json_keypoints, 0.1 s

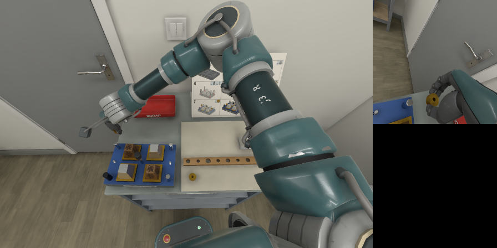R 526 155 128, 0 1 -100, 83 55 0, 21, tips 16 28 124, 23 63 125, 6 65 125, -10 43 56, -22 42 50. Base. Head -16 55. Camera 124 -22 649, 55 -16 -82, -27 -96 0
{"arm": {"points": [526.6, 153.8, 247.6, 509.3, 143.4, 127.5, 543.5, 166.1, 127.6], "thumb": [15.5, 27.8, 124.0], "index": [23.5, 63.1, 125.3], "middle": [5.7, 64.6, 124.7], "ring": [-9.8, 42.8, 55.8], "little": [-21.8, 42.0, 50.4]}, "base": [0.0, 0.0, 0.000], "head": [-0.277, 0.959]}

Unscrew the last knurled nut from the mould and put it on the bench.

{"arm": {"points": [556.9, 141.0, 245.2, 544.8, 137.7, 125.2, 570.0, 143.8, 125.3], "thumb": [16.6, 41.7, 120.0], "index": [22.6, 57.0, 123.1], "middle": [6.4, 58.2, 122.6], "ring": [-9.9, 43.0, 55.6], "little": [-21.2, 41.2, 50.8]}, "base": [-0.1, 0.0, 0.000]}
